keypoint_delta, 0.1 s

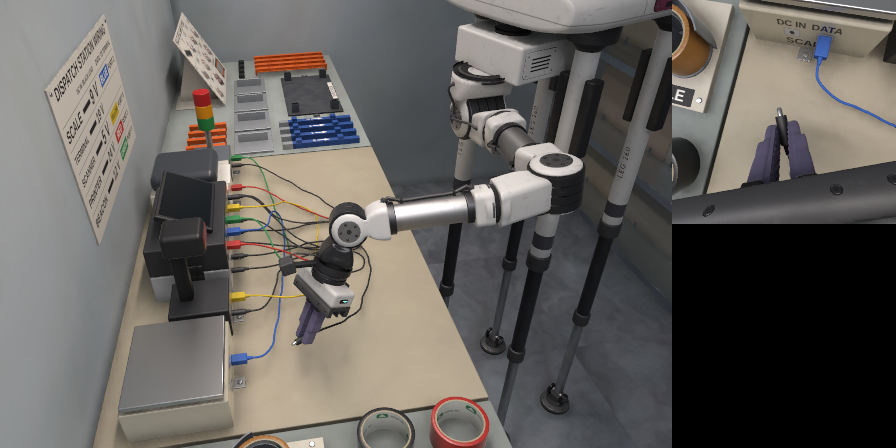R -73 727 692, -36 90 -26, -57 0 82, 10. Base. Camera 1649, -1 57 82, 100 2 0

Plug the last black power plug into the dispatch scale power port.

R473508492481500524500500511 B500500500
